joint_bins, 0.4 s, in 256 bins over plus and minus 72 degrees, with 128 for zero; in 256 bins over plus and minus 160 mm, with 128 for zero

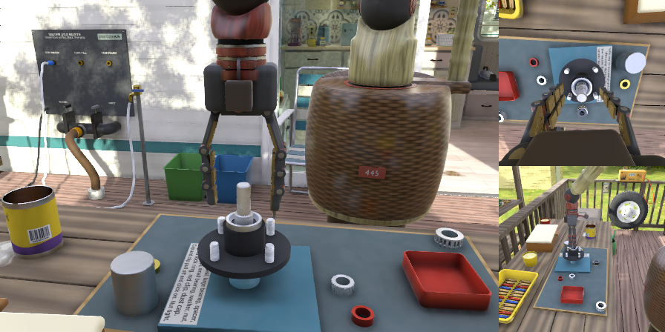R joints 17 27 31 79 0 43 -29, 634 -184 172, -1 0 -100, 21 -98 0, 77. Torso joints 265. Camera 1137 -26 400, -90 -27 -34, -28 96 -1

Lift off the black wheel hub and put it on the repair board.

128 135 131 125 128 121 128 149 128
